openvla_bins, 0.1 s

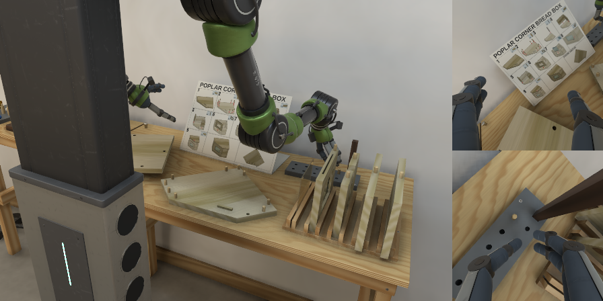R 371 43 1336, 37 89 26, 31 14 -94, 18, tips 0 -18 145, 12 17 147, -12 17 146. L -220 -173 1373, 66 11 74, 37 81 -45, 126, tips 0 75 145, 12 -74 147, -12 -74 147. Base. Camera 654, 2 -91 -42

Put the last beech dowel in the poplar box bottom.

133 128 132 137 146 147 36 128 128 128 128 128 128 128 128 128 128 128 128 128 128 128 255 128 128 128 128 128 128 128 128 128 128 128 128
